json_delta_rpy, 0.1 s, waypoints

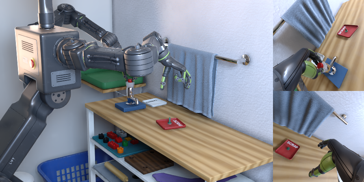R 420 -351 222, -1 1 -100, 94 -33 -1, 93, tips 15 -7 124, 24 101 125, 7 101 126, -10 40 66, -22 39 60. L 486 66 157, 1 2 -100, -81 58 0, 15, tips 16 -32 124, 24 -62 125, 6 -62 125, -10 -42 57, -22 -42 51. Base. Camera -691 -1605 681, 57 78 -28, 81 -59 0

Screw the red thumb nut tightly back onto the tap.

{"right": {"position": {"x": -0.2, "y": -0.5, "z": 0.4}, "grip": 0.96, "thumb": {"thumb_x": 0.3, "thumb_y": 0.3, "thumb_z": 0.2}, "index": {"index_x": 0.2, "index_y": 0.4, "index_z": 0.1}, "middle": {"middle_x": 0.1, "middle_y": 0.2, "middle_z": 0.0}, "ring": {"ring_x": -0.1, "ring_y": 0.2, "ring_z": -0.6}, "little": {"little_x": 0.5, "little_y": 0.0, "little_z": 0.2}}, "left": {"position": {"x": 1.3, "y": 0.5, "z": -0.8}, "rotation": {"roll": -0.5, "pitch": 0.4, "yaw": -8.7}, "grip": 0.01, "thumb": {"thumb_x": 1.5, "thumb_y": -20.9, "thumb_z": -7.4}, "index": {"index_x": -1.8, "index_y": 9.8, "index_z": -2.6}, "middle": {"middle_x": 0.0, "middle_y": 7.1, "middle_z": -3.0}, "ring": {"ring_x": -0.1, "ring_y": -1.1, "ring_z": -0.6}, "little": {"little_x": 0.6, "little_y": 0.7, "little_z": 0.2}}, "base": {"forward": -0.1, "left": -0.1, "turn_left": 0.0}}
